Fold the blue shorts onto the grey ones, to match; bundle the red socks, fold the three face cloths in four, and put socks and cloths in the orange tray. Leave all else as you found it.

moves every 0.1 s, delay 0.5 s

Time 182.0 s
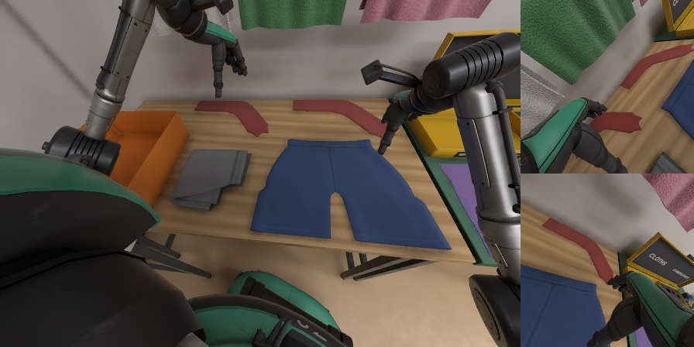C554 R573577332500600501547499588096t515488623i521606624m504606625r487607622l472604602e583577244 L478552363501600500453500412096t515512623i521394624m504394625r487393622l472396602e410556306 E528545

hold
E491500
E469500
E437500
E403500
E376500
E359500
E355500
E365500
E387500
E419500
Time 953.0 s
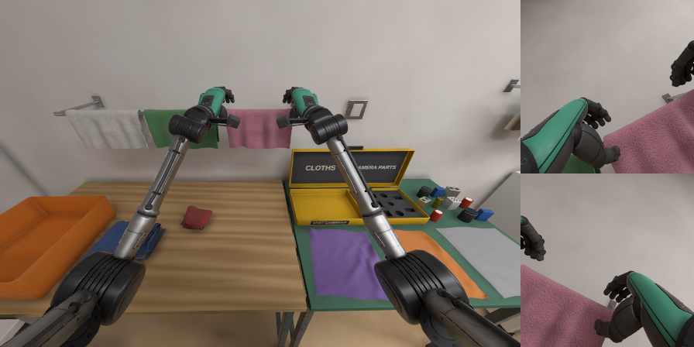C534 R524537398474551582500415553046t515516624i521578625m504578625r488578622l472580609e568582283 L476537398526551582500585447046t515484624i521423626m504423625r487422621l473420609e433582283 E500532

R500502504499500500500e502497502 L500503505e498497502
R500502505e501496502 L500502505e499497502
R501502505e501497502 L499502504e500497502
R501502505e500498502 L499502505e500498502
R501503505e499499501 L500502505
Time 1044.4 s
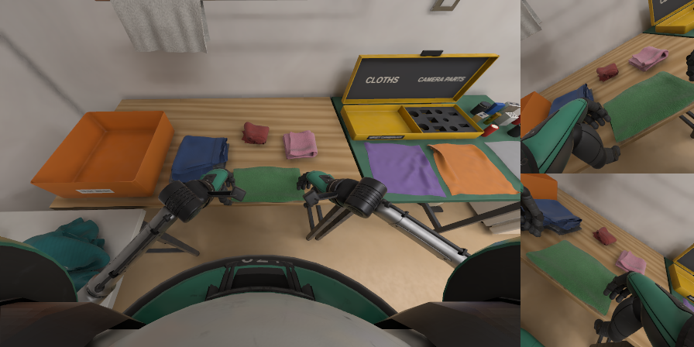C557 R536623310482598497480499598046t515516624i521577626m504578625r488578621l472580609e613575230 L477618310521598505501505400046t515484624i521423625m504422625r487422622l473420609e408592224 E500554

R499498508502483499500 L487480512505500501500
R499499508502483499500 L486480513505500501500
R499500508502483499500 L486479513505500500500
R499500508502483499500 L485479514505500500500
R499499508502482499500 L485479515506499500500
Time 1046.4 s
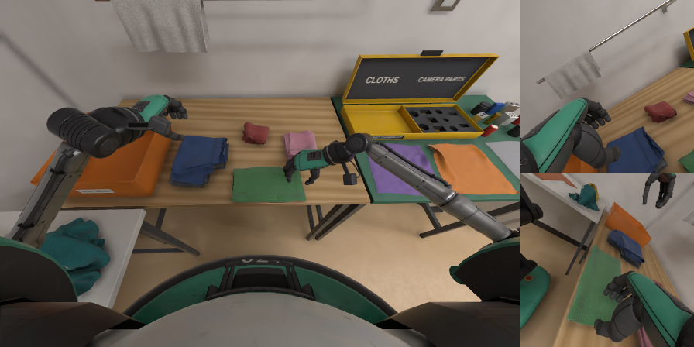C557 R534627326494600498402495518046t515516624i521577626m504578625r488578621l472580609e608574257 L446577341518590539500540408046t515484624i521423625m504422625r487422622l473420609e394581236 E500554

R500500501
R501500500500500500500 L500499500
hold
hold
R500502501
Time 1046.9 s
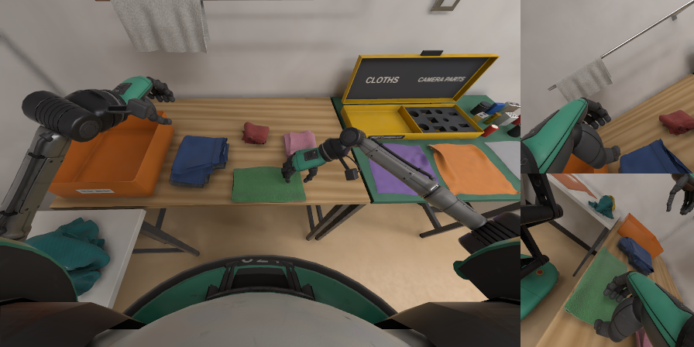C557 R534629328494600500400494500046t515516624i521577626m504578625r488578621l472580609e604575261 L439571347518587546500547412046t515484624i521423625m504422625r487422622l473420609e392579238 E500554

R501504501
R501505500
R501505500500500501500
R501506501
R501506501
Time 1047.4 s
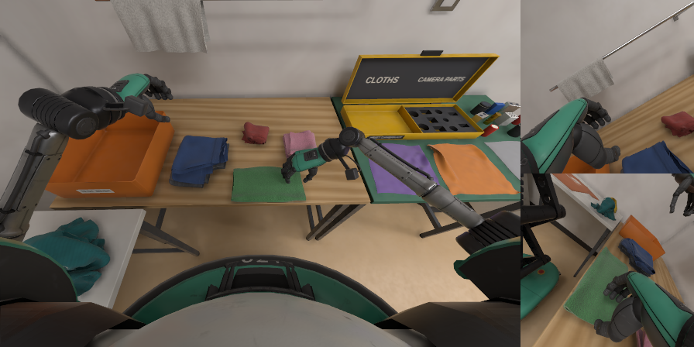C557 R534630328494600500400494499046t515516624i521577626m504578625r488578621l472580609e604576261 L439571348518587546500547412046t515484624i521423625m504422625r487422622l473420609e392579238 E500554

R501506500
R501505500
R500505500
R500505499
R500505499
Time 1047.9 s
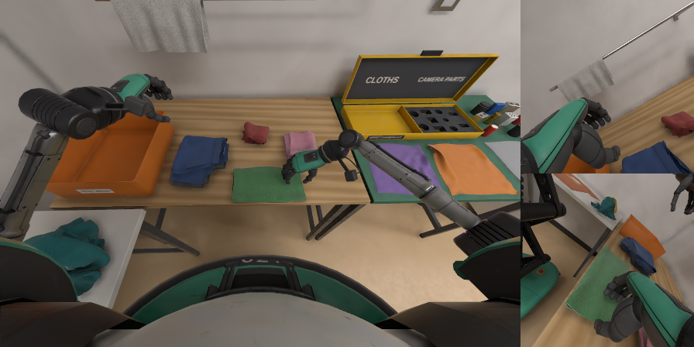C557 R534633328493600500400493499046t515516624i521577626m504578625r488578621l472580609e603576261 L439571348518587546500547412046t515484624i521423625m504422625r487422622l473420609e392579238 E500554

R500503500
R500502500
hold
hold
hold
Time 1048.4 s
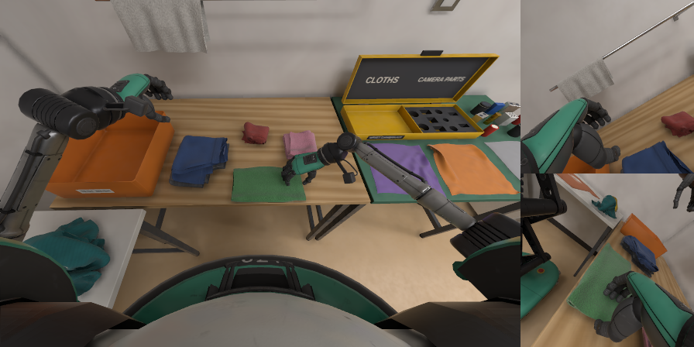C557 R535635328493600500400493499046t515516624i521577626m504578625r488578621l472580609e603577261 L439571348518587546500547412046t515484624i521423625m504422625r487422622l473420609e392579238 E500554

R500501500m500500501
R500502500
R500503500
hold
Rt499500500
hold
R500503500
Ri500501499
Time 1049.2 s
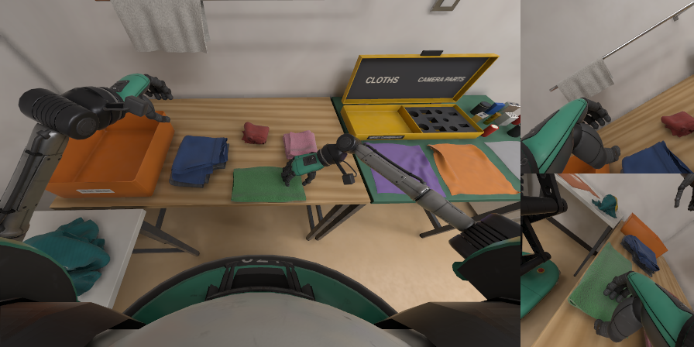C557 R535636329493600500400493499046t515516624i521577626m504577625r488578621l472580609e603578261 L439571348518587546500547412046t515484624i521423625m504422625r487422622l473420609e392579238 E500554

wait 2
R501503500500501500500t500505500i500496500m500495500r500496500l500494500
R501503500500501502500i500496501
R500503500m500495500r500496500l500494500
R498503500t501505500i500496501m500495500r500496500l500494500
R496503500i500495500m500495500r500496500l500494500
R496503500i500494500m500495500r500496500l500495500
R496502499t500505500i500494500m500495500r500496500l500495500
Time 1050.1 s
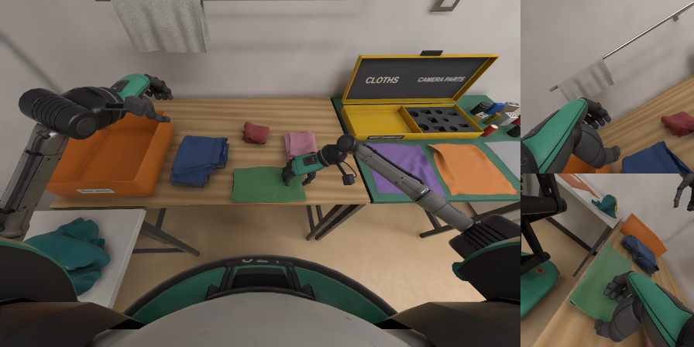C557 R535636329491600500400491500042t514518624i521575625m504575625r488575621l472575609e603578260 L439571348518587546500547412046t515484624i521423625m504422625r487422622l473420609e392579238 E500554

R496502499i500494500m500495500r500496500l500495500
R497503500t500505500i500494500m500495500r500496500l500495500
R497503500t500505500i500494500m500496500r500496500l500496500
R497502500t500505500i500494500m500496500r500496500l500496500
R497503500t500505500i500494500m500496501r500496500l500496500
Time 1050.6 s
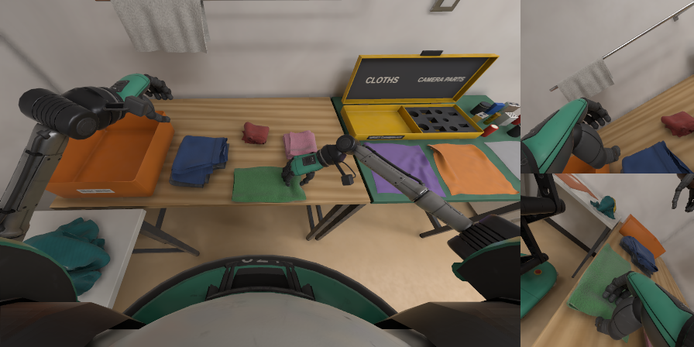C557 R533636329490600500400490500032t515522624i521569626m504569625r488569621l472567609e602578261 L439571348518587546500547412046t515484624i521423625m504422625r487422622l473420609e392579238 E500554

R497503500t500505500i500494500m500496501r500496500l500496500
R497503499t500506500i500494500m500496501r500496500l500496500
R497503499t500507499i500493499m500496500r500496500l500496500
R496503500t500508499i500493499m500495500r500496500l500496500
R496503500t500504499m500495500r500496500l500496500
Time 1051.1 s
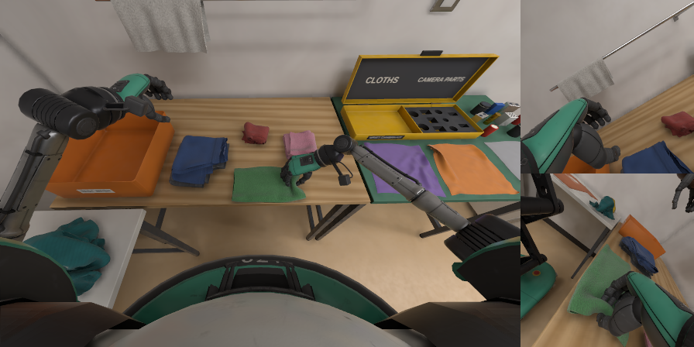C557 R531636329490600500400490500018t515528625i521560626m504561625r488563621l472560609e601579261 L439571348518587546500547412046t515484624i521423625m504422625r487422622l473420609e392579238 E500554

R496503499i500499499m500495500r499496500l500496500
R497503499m500495500r499496500l500495500
R498503499m500495500r500496500l500496500
Rt500511498i500498500m500499500r500494500l500498500
Rt501521494i499493498m500497498r500494500
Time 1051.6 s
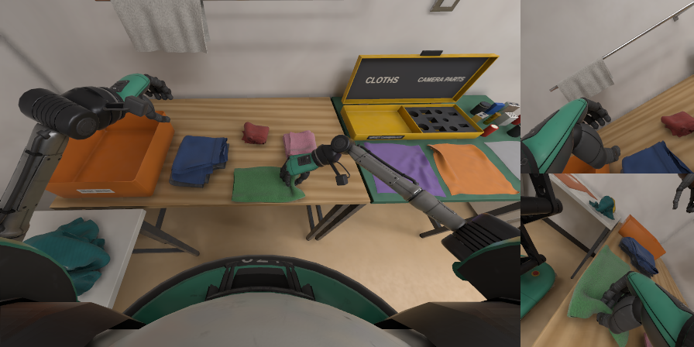C557 R529636329490600500400490500011t515528626i521554626m504555625r488557621l472554609e600579262 L439571348518587546500547412046t515484624i521423625m504422625r487422622l473420609e392579238 E500554

Rt502531490i499487496m500495497
Rt503532488i499486494m500493496l500499500
hold
Rt502529489i499486494m501492497
Ri498486494m501493497
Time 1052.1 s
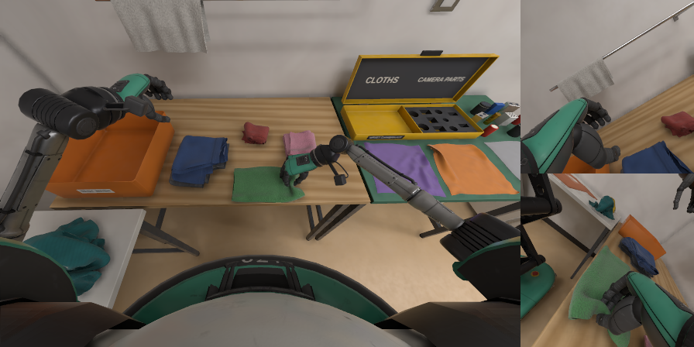C557 R528636329490600500400490500010t515528625i521553625m504552625r487550621l472550609e600579262 L439571348518587546500547412046t515484624i521423625m504422625r487422622l473420609e392579238 E500554

hold
Rt501530488i497486494m501492496
Ri499485494m501492497
hold
hold
Ri499484493
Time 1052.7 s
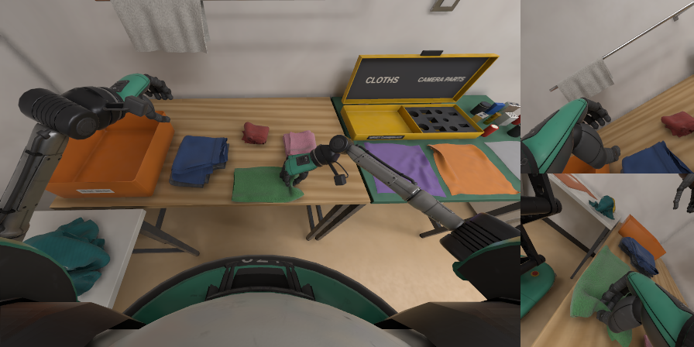C557 R528636329490600500400490500005t516532625i521552625m504552625r487548621l472549609e600579262 L439571348518587546500547412046t515484624i521423625m504422625r487422622l473420609e392579238 E500554

R500499500
R498496500499500497500
R496493500499500494500t502530488m501492496
R495489500500500493500
R494485500500500493500
R492483499500500493500
R489481500500500494500
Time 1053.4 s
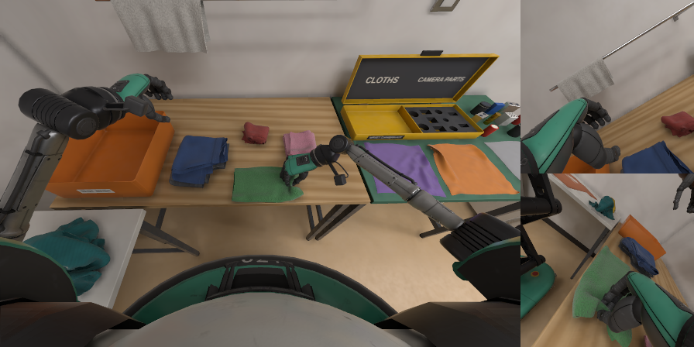C557 R528635329491600500400491500004t516532625i519552626m504551625r487547621l473549609e600579262 L439571348518587546500547412046t515484624i521423625m504422625r487422622l473420609e392579238 E500554

R486481501500499494500
R483482500500499494500
R481483500500500493500
R480486500500500492500
R477488500500500491500
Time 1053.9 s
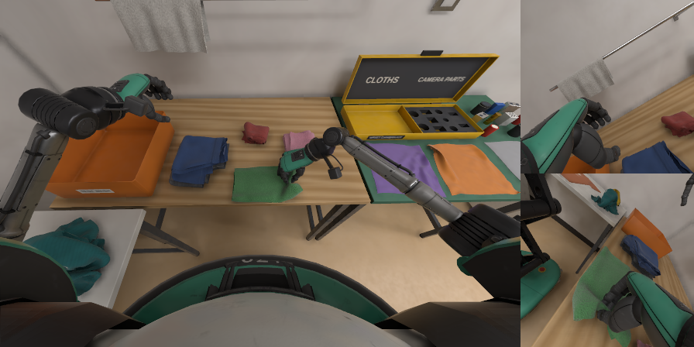C557 R525629328503600500400503500004t516533625i519552626m504551626r487547621l473549609e599577267 L439571348518587546500547412046t515484624i521423625m504422625r487422622l473420609e392579238 E500554

R475490500500500491500
R474493500500500490500
R474497500500500490500
R474501499501500490500
R475504499501499490500
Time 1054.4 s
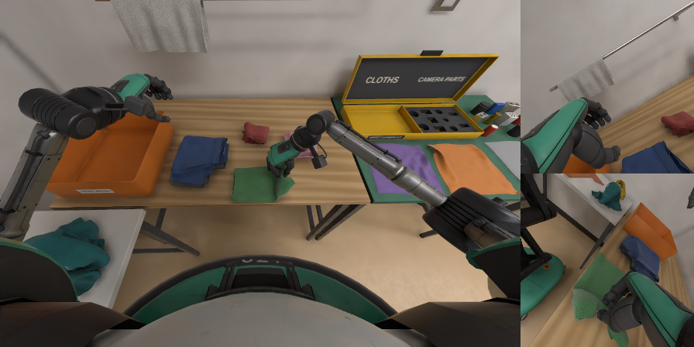C557 R516620329516599500401516499004t516533625i519552626m504551625r487547621l473549609e591576276 L439571348518587546500547412046t515484624i521423625m504422625r487422622l473420609e392579238 E500554

R476507500500499490500
R478509500500500490500
R479510499501500490500
R481510499501500491500
R483511499500500492500
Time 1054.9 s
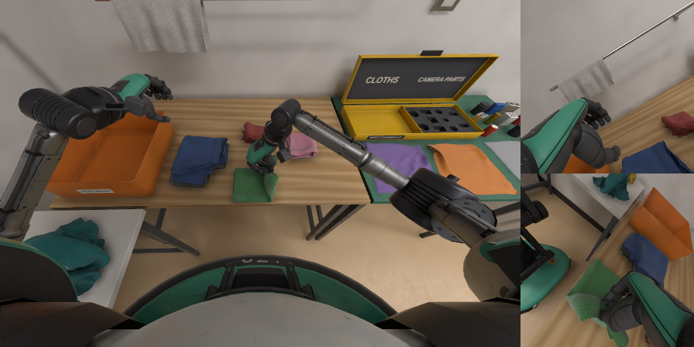C557 R503619328533594500406533500004t516533625i519552626m504551625r487547621l473549609e576574285 L439571348517587546500547412046t515484624i521423625m504422625r487422622l473420609e392579238 E500554

R485512500500500493500
R486512500501500494500
R488512500501500495500
R490512499500499495500
R492510500500499496500
